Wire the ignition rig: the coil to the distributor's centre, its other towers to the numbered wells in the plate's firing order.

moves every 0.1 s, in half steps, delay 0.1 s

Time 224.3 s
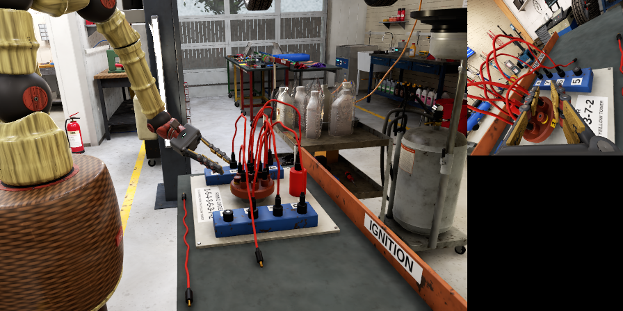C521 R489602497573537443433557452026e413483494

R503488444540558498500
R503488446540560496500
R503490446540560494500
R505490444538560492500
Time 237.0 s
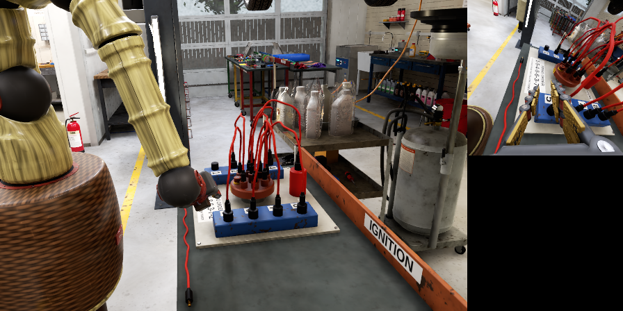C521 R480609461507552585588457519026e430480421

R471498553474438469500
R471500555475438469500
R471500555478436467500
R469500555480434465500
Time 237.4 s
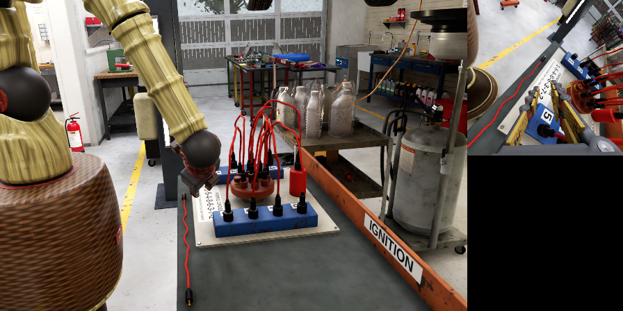C521 R474609472486568572560449561026e428474433

R469500555482432465500e475486557
R469500555484430465500e471488555
R471500555486428465500
R471500555486426465500
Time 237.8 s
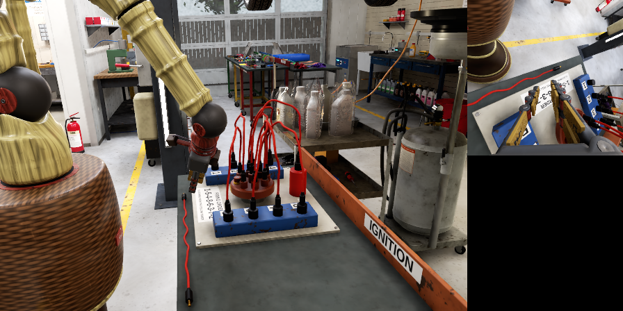C521 R469610483475582551512450586026e423470445

R471502557488426465500
R471502557490424465500
R469502557494422466500
R471502555494420466500
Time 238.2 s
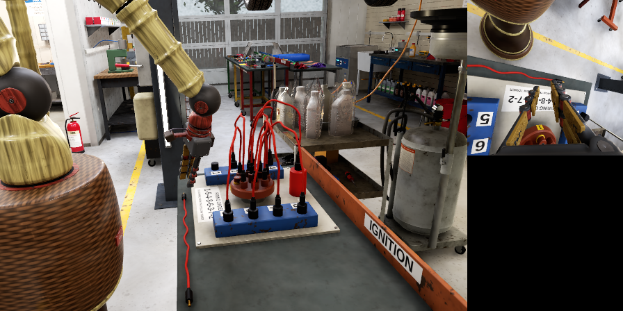C521 R463611496475593527449464578026e414467456

R471504555496420466500
R473506555496418468500
R476512549497416470500
R480516541497416472500e484502531
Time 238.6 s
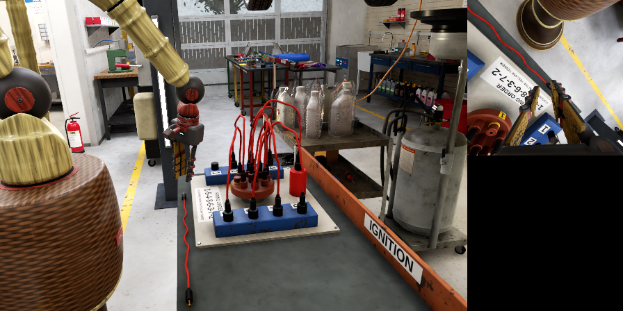C521 R458613506485598513412481543026e409466461

R484526531497426476500e494508532
R487536523497438482500e504514532
R491542514497462488500
R496536506498484494500
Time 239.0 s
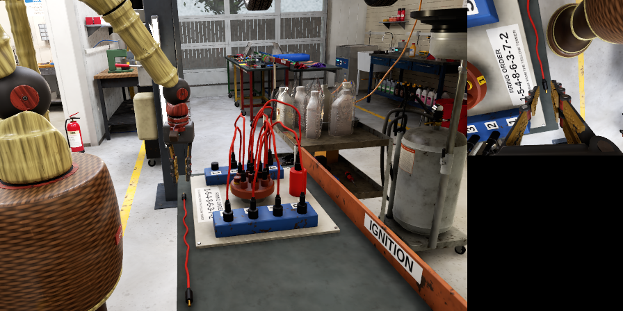C521 R455618514497600505400498493026e408468467

R498520500
R496506498502500500500
R498496498
hold
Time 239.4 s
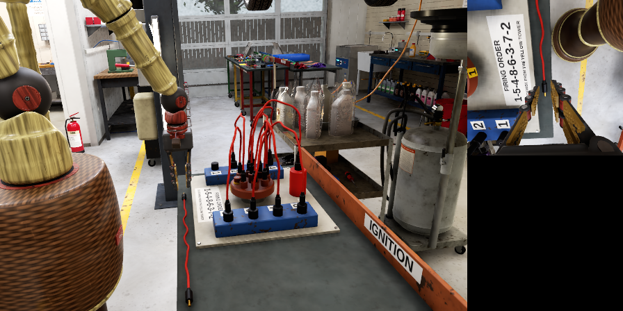C521 R455624515499600504401500485026e409470469

hold
hold
R498528500500498500500
R498558500
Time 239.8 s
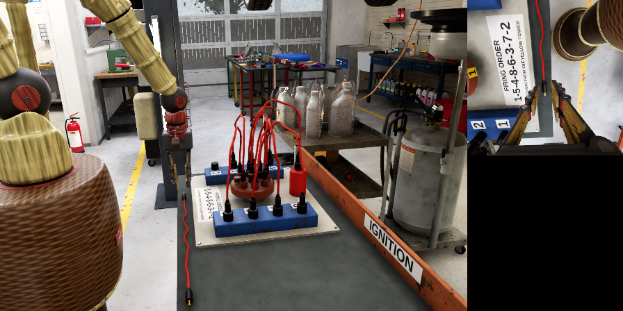C521 R455624515499600505401500485026e409470469

R496570500
R498550502
R496526500
hold
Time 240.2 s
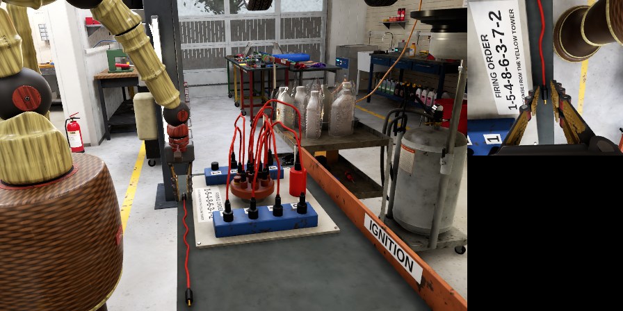C521 R455636516499600504401499484026e415478475

hold
R498496496502500500474
hold
hold
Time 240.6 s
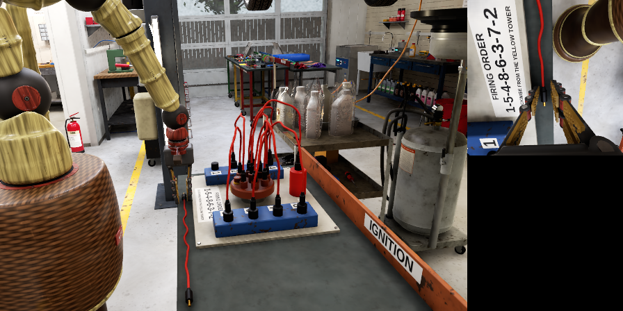C521 R455636515499600505401500484026e415478474

hold
hold
hold
hold
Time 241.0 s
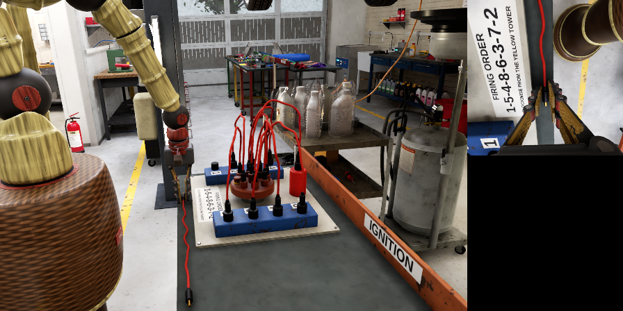C521 R455636515499600505401500484015e415478474

hold
hold
hold
hold
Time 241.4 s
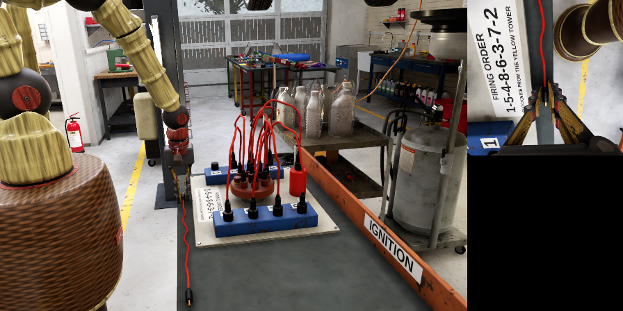C521 R455636515499600505401500484014e415478474

hold
hold
hold
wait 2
R496482496498498498500
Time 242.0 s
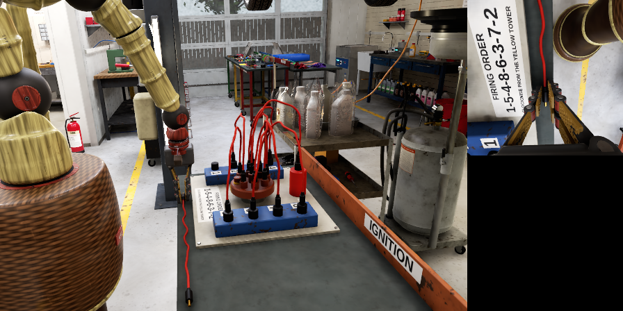C521 R455636515499600505401500484014e415478474

R498464496498496496500
R504436494494492492500
R513418489489488485500
R529414481481478475500
